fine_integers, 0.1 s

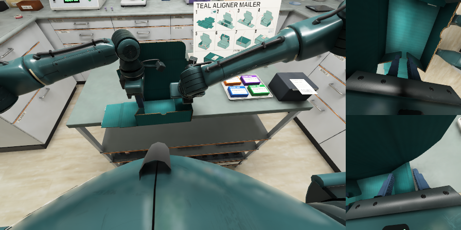R 506 -83 933, 61 1 -79, 1 -100 0, 51. L 470 80 945, 2 0 -100, -100 1 -2, 22. Base. Head -5 52. Camera 102 -7 1321, 62 -5 -79, -9 -100 0
50623,-8302,93305,-29663,-158,-10139,5119,47038,7972,94515,-22075,22193,-189,2150,0,0,0,-887,9069

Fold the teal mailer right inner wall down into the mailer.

50770,-8422,92258,-29696,-180,-10030,3873,47043,8190,93266,-22135,22206,-16,2171,12,-1,-1,-876,9064
